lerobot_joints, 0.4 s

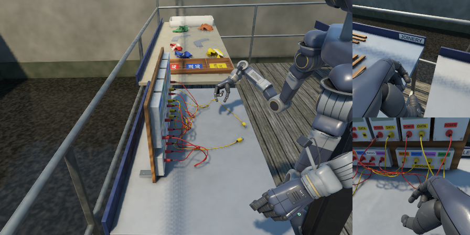R joints 51 26 -8 84 59 -98 -19, 465 -332 131, -2 65 -76, 100 7 4, 16, tips 15 25 124, 15 68 126, 6 44 74, -10 40 66, -21 39 60. L joints 57 22 29 122 44 -115 6, 297 461 242, 49 -37 -79, -64 -77 -3, 15, tips 17 -26 106, 17 -68 108, 7 -44 74, -10 -40 66, -22 -39 60. Torso joints 614. Base. Camera 390 963 809, 22 -82 -53, -97 -24 -3
{"right_j1.pos": 51.1, "right_j2.pos": 26.1, "right_j3.pos": -8.4, "right_j4.pos": 83.7, "right_j5.pos": 58.6, "right_j6.pos": -98.2, "right_j7.pos": -18.9, "right_grip.pos": 17, "right_thumb_x.pos": 15.1, "right_thumb_y.pos": 24.9, "right_thumb_z.pos": 124.2, "right_index_x.pos": 15.1, "right_index_y.pos": 68.3, "right_index_z.pos": 125.6, "right_middle_x.pos": 6.3, "right_middle_y.pos": 43.5, "right_middle_z.pos": 73.9, "right_ring_x.pos": -9.6, "right_ring_y.pos": 40.5, "right_ring_z.pos": 65.8, "right_little_x.pos": -21.5, "right_little_y.pos": 39.3, "right_little_z.pos": 59.5, "left_j1.pos": 56.7, "left_j2.pos": 21.7, "left_j3.pos": 29.4, "left_j4.pos": 122.3, "left_j5.pos": 44.3, "left_j6.pos": -115.1, "left_j7.pos": 6.2, "left_grip.pos": 15, "left_thumb_x.pos": 16.7, "left_thumb_y.pos": -26.1, "left_thumb_z.pos": 106.2, "left_index_x.pos": 17.3, "left_index_y.pos": -67.8, "left_index_z.pos": 107.8, "left_middle_x.pos": 6.6, "left_middle_y.pos": -43.7, "left_middle_z.pos": 74.1, "left_ring_x.pos": -10.1, "left_ring_y.pos": -40.0, "left_ring_z.pos": 66.0, "left_little_x.pos": -21.7, "left_little_y.pos": -38.8, "left_little_z.pos": 60.0, "t1.pos": 614.4, "forward.pos": 0.0, "left.pos": 0.0, "turn_left.pos": 0.0}

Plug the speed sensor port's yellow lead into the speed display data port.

{"right_j1.pos": 59.5, "right_j2.pos": 24.0, "right_j3.pos": -8.3, "right_j4.pos": 78.2, "right_j5.pos": 59.9, "right_j6.pos": -113.9, "right_j7.pos": -37.8, "right_grip.pos": 16, "right_thumb_x.pos": 15.2, "right_thumb_y.pos": 25.0, "right_thumb_z.pos": 124.2, "right_index_x.pos": 14.9, "right_index_y.pos": 68.7, "right_index_z.pos": 125.6, "right_middle_x.pos": 6.3, "right_middle_y.pos": 43.5, "right_middle_z.pos": 74.0, "right_ring_x.pos": -9.7, "right_ring_y.pos": 40.5, "right_ring_z.pos": 65.9, "right_little_x.pos": -21.3, "right_little_y.pos": 39.3, "right_little_z.pos": 59.6, "left_j1.pos": 56.7, "left_j2.pos": 21.7, "left_j3.pos": 29.3, "left_j4.pos": 122.3, "left_j5.pos": 44.3, "left_j6.pos": -115.1, "left_j7.pos": 6.3, "left_grip.pos": 16, "left_thumb_x.pos": 16.8, "left_thumb_y.pos": -26.0, "left_thumb_z.pos": 106.2, "left_index_x.pos": 17.3, "left_index_y.pos": -67.8, "left_index_z.pos": 107.7, "left_middle_x.pos": 6.6, "left_middle_y.pos": -43.8, "left_middle_z.pos": 74.2, "left_ring_x.pos": -10.2, "left_ring_y.pos": -39.9, "left_ring_z.pos": 65.8, "left_little_x.pos": -21.4, "left_little_y.pos": -38.7, "left_little_z.pos": 60.1, "t1.pos": 614.4, "forward.pos": 0.0, "left.pos": 0.0, "turn_left.pos": 0.0}
